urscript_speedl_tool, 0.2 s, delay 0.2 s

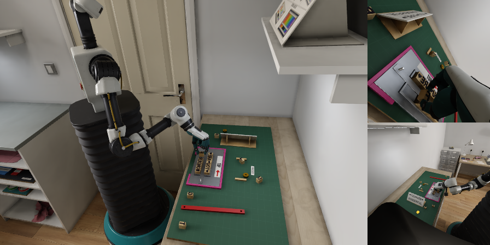R 26 719 882, -5 94 -34, 99 -1 -17, 9, tips 15 30 124, 15 64 125, 7 45 63, -10 42 56, -22 41 51. Base. Camera 789, -4 52 85, 100 9 0

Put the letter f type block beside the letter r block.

speedl(in_tool([0.016, 0.001, 0.049, 0.00, 0.00, 0.00]), a=5)
rq_move(255)
set_thumb([0.000, 0.000, 0.000])
set_index([0.000, 0.000, 0.000])
set_middle([0.000, 0.000, 0.000])
set_ring([0.000, 0.000, 0.000])
set_little([0.000, 0.000, 0.000])
set_base([0.000, 0.000, 0.00])
